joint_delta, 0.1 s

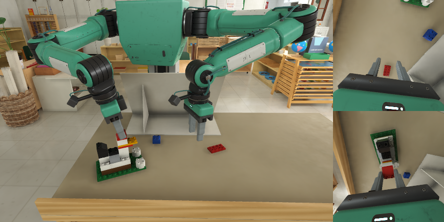R joints 79 10 -87 74 -90 82 118, 616 59 876, -12 17 -98, -82 -58 0, 31. L joints 94 56 -113 112 84 -71 3, 519 288 846, 0 0 -100, -81 -58 0, 46. Torso joints 610. Base. Camera 1081 337 1211, -86 -23 -45, -25 97 -1

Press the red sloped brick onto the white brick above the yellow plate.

R493498495496495493498486 L501499501498502499498500 T499 B500500500
